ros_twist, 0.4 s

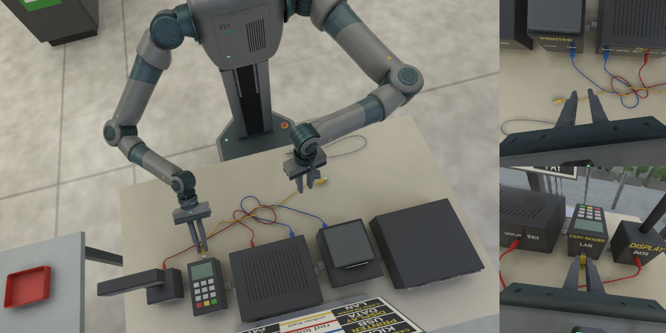R 718 -334 903, 82 -1 -57, 0 -100 0, 14. L 620 78 1008, 20 0 -98, 20 -98 4, 26. Base. Camera 952 -88 2010, -42 0 -91, 22 97 -10

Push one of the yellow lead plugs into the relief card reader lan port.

right_twist: {linear: {x: 0.008, y: -0.001, z: -0.002}, angular: {x: 0.00, y: 0.00, z: 0.00}}
right_gripper: {position: 0.000}
left_twist: {linear: {x: 0.000, y: 0.000, z: 0.000}, angular: {x: 0.00, y: 0.00, z: 0.00}}
left_gripper: {position: 0.026}
cmd_vel: {linear: {x: 0.000, y: 0.000}, angular: {z: 0.000}}
